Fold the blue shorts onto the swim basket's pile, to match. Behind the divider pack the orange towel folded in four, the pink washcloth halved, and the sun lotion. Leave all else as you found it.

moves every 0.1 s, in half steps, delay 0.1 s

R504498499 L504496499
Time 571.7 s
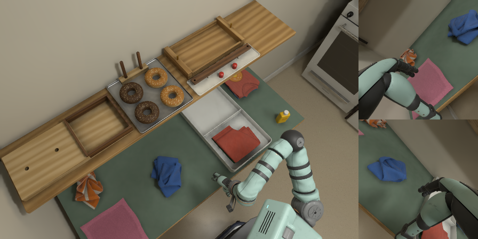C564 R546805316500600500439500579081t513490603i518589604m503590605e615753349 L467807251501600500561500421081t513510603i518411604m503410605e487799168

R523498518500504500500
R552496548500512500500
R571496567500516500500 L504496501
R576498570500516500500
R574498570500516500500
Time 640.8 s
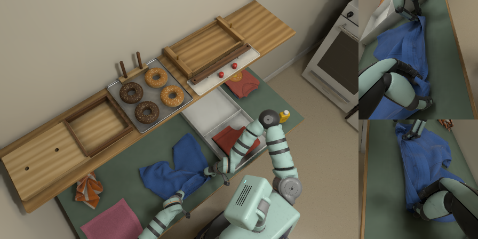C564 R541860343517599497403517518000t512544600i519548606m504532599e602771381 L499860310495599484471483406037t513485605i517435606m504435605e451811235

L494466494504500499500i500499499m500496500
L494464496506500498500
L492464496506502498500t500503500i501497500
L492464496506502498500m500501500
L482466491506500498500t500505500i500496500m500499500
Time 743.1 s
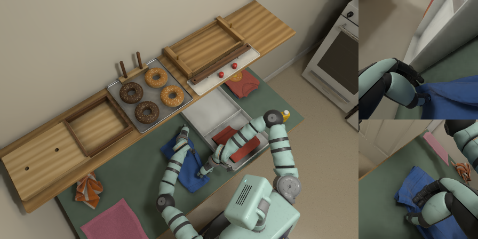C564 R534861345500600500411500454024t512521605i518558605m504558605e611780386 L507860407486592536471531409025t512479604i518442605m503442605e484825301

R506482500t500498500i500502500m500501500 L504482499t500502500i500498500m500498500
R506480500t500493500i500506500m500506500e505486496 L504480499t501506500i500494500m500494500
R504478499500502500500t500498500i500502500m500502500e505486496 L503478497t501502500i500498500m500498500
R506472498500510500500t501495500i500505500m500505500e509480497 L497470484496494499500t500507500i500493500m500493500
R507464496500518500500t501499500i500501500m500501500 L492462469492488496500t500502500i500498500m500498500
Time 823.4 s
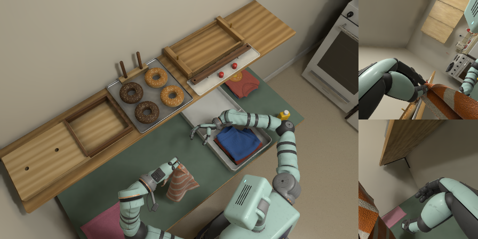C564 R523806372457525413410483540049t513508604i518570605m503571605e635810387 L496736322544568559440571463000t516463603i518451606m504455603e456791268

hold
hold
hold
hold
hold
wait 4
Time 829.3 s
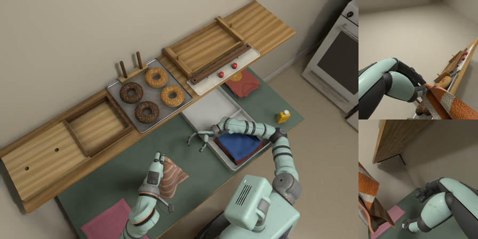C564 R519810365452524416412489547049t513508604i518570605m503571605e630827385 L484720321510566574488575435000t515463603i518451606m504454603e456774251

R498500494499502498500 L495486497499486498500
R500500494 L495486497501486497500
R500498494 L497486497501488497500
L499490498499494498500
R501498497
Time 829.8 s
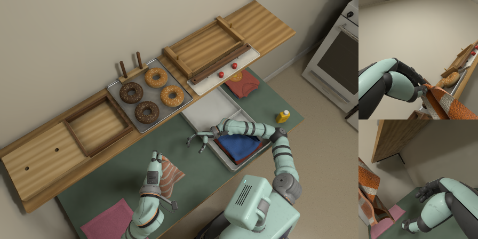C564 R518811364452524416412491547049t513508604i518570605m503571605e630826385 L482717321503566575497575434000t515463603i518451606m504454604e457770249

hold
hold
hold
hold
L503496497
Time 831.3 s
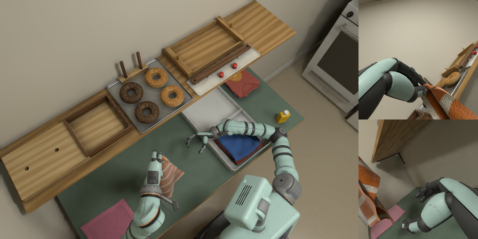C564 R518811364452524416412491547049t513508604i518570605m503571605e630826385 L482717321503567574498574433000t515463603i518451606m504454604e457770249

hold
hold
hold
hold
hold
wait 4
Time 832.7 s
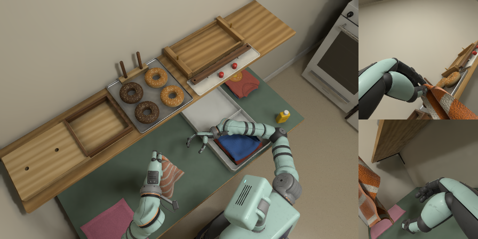C564 R518811364452524416412491547049t513508604i518570605m503571605e630826385 L482717321503567574498574433000t515463603i518451606m504454604e457770249

hold
hold
hold
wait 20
R492498471499506498500m500499500
R486498444500510494500t500502500i500499500m501500500
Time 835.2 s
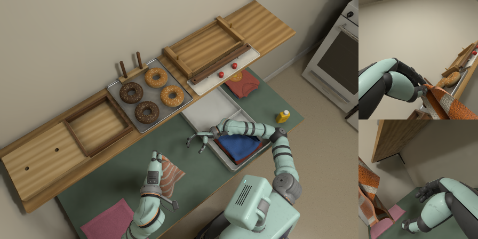C564 R518811362451524417413491549049t513508604i518570605m503571605e630825385 L482717321503567574498574433000t515463603i518451606m504454604e457770249

R484496434500510494500t500501500m500499500e492452513
R484496434500508494500e483460512
R486496431500508494500t500505500i500496501m500498500e473480507 L502498499
R485496435501508496500t500502500i500498500m500497500
R479498450499508496500t500505500i500497500m500498500
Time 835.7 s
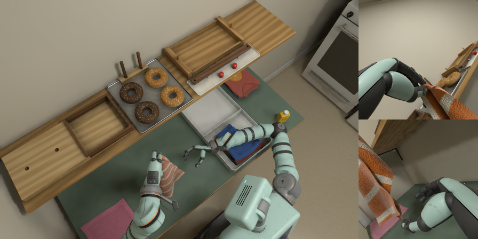C564 R513811344445528421417496556044t513512605i518567605m503569605e625818387 L482717321503567574498575433000t515463603i518451606m504454604e457770249

R473502463t500501500m500498500
R470502468499504498500t500503500i500498500
R468502468499504496500t500508499i500494500m500497500
R470502468t500501500i500499500m500499500
R473502471501502497500t500507499i500495500m500497500 L503496497
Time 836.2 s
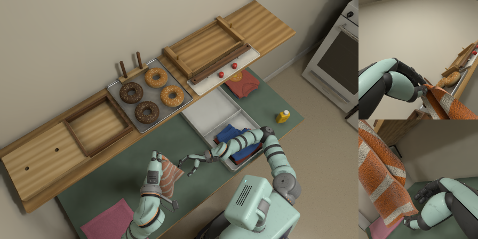C564 R505813334443528423419499559034t513517604i518563605m503566605e611825385 L482717321503567574498574433000t515463603i518451606m504454604e457770249

R485500482501502497500t500497500i500502500m500499500
hold
hold
hold
hold
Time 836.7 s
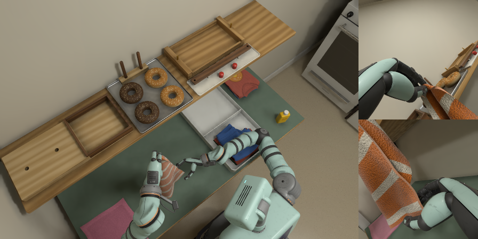C564 R502813332443529423420500560037t513515604i518565605m503565605e608826384 L482717321503567574498574433000t515463603i518451606m504454604e457770249

hold
hold
hold
hold
hold
hold
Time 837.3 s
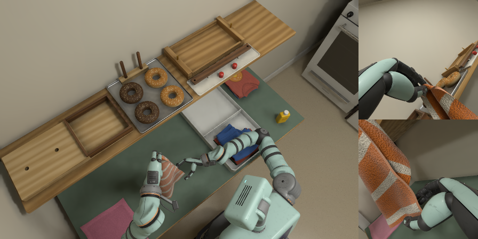C564 R502813332443529423420500560037t513515604i518565605m503565605e608826384 L482717321503567574498574433000t515463603i518451606m504454604e457770249

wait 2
Rt500504500i500496500m500496500
Rm500495500
Rt500504500i500496500m500495500
Rt500504500i500496500m500496500
Rt500501500i500499500m500499500
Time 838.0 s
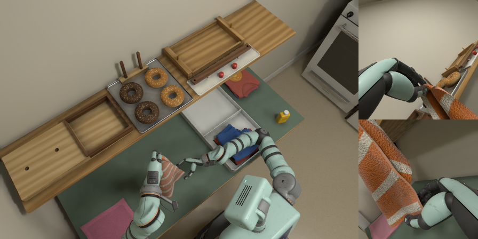C564 R502813332443529423420500560027t513519604i518560605m504559605e608826384 L482717321503567574498574433000t515463603i518451606m504454604e457770249

Rt500507499i500496499m500498499
Rt500501500i500498500m500499500
Rt500504500i500497500m500498500
Rt500498501i500501501m500500501
Rt500502500i500499500m500499500
Rt500508498i500495499m500497499
Rt500503500i500496500m500496500
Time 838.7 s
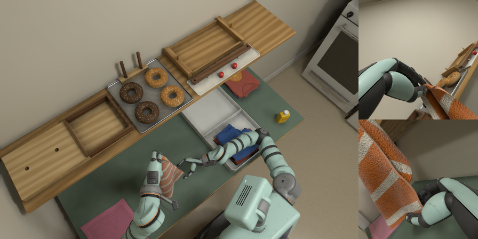C564 R502813332443529423420500560020t513524604i518556605m504557605e608826384 L482717321503567574498574433000t515463603i518451606m504454604e457770249

Rt500503500i500496500m500495500
Rt500498501i500499501m500499501
Rt500505499i500497499m500499499
Rt500499500i500499500m500499500
Rt500501500i500498500
Rt500507498i500495499m500497499
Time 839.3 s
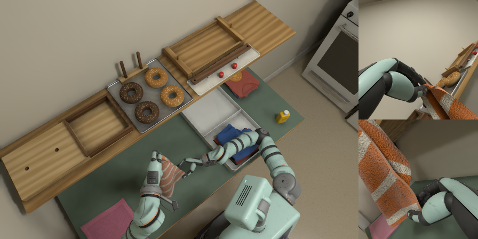C564 R502813332443529423420500560012t513527604i518552605m504552605e608826384 L482717321503567574498574433000t515463603i518451606m504454604e457770249

Rt500498501i500500501m500499500
Rt500501500i500499500m500499500
Rt501506498i500495498m500497499
Rt502516495i499489496m500494498
Rt501516494i499490496m500494498
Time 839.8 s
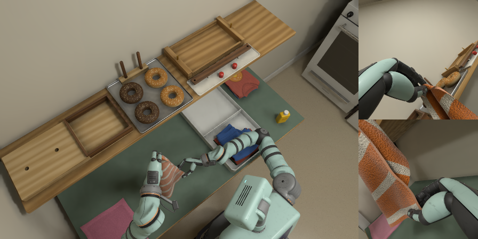C564 R502813332443529423420500560002t514533603i518546604m504549604e608826384 L482717321503567574498574433000t515463603i518451606m504454604e457770249

hold
Rt501512495i500491497m500497499
hold
Rt501513495m500497499
Ri499490496m500497499
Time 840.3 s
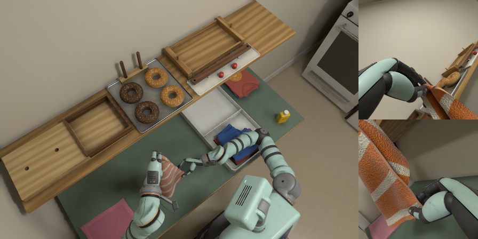C564 R502813332443529423420500560000t514534603i518546604m503546603e608826384 L482717321503567574498574433000t515463603i518451606m504454604e457770249

hold
Rm500497499
hold
hold
Rt501513495m501497499
hold
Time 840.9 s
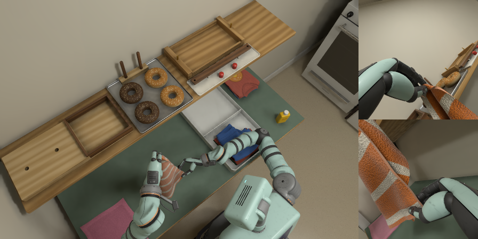C564 R502813332443529423420500560000t514535603i518546604m503546604e608826384 L482717321503567574498574433000t515463603i518451606m504454604e457770249

R504496501i499489496 L501498497
R514492510506502500500m500496499 L491502492498498501500
R525490517514502498500t501514494 L483506487496498499500
R528488520516502499500 L480508484496498499500
R528486520516500499500i499489495m500496498 L480510484496498499500
R527486518516500497500t501515494 L480512484496498499500
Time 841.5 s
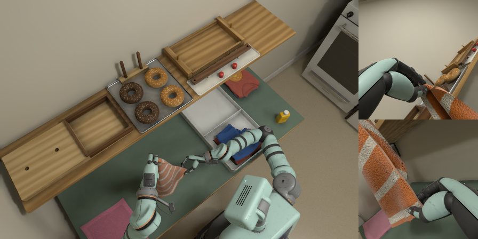C564 R507812336442537427420495560000t514534603i518546605m503545604e614820387 L478719318503569573499573431000t515463603i518451606m504454604e456772245

R527486518516502497500 L480514484496498499500e494514489
R525484519518502498500 L480516485496496499500e494518487
R525482519516500499500 L482516485e494516483
R525482517516500497500 L482516485496498499500e494518483
R525482517516502497500 L482518485495498497500
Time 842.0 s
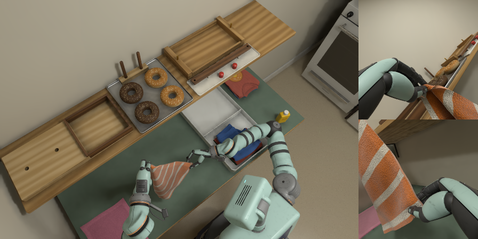C564 R514809343442549435421487560000t515535603i519546605m503544604e622810389 L472725314502571570501570429000t515464603i518451606m504454604e455776240

R525482517516502499500 L485520486496498499500
R524480515516500499500 L485520486496498499500
R522480516516500497500 L483522487496498499500
R522480516516502497500 L484524489496498499500
R521480514516502499500e524468496 L485524488496498499500
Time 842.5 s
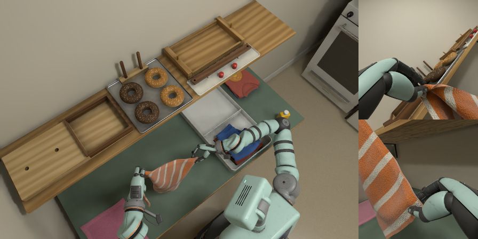C564 R519805347443559443421480558000t515535603i519546605m503544604e628803389 L467731311501574568503568426000t515464603i518451606m504454604e454780235

R521478514516500499500 L487524487496498499500
R521478514516500497500 L487524487496498499500
R520478515516502497500 L488526489496498499500
R517478513516502499500 L488528489496496499500
R517478513516502499500 L488530489495496497500
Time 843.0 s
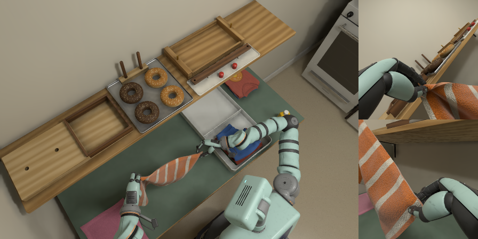C564 R525799353443569455422472555000t515535603i519546605m503544604e635794387 L462739308501576565506565424000t515464603i518451606m504454604e454785227

R519478513516502499500 L490530489495498497500e497524491
R518476511516500499500 L491530490494498500500
R516474510516500497500 L491532492
R514474510516502497500 L493534492496498499500
R514476510516502499500 L493534492496498499500
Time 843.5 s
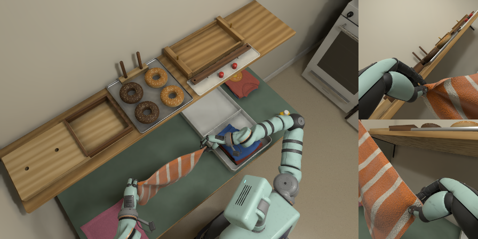C564 R529794357444576467422465551000t515535603i519546605m503544604e639788386 L459749305500579562508562422000t515464603i518452606m504454604e454792223

R513476508516502499500 L493534492496498499500
R513474506516502499500 L496536493496498499500
R513474506516502497500 L496536495496498499500
R511476507516500497500 L499536496495498497500
R508476506516500499500 L499538496495498497500
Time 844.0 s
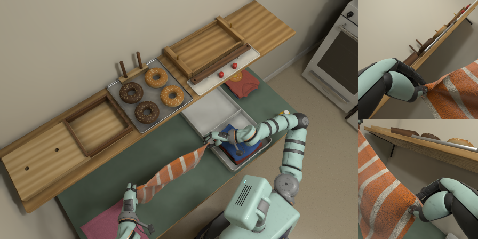C564 R532788360445581480422458546000t515535603i519546605m503544604e641784384 L457760304500581559511558420000t515464603i518452606m504454604e454800220

R508476506516502499500 L499538496496498499500
R509474503516502499500 L501538496496498499500e501532502
R507474502516502499500 L501538497494498500500e501532502
R507474502516502499500 L501538497494498500500
R505476503516502497500 L504540499496498499500
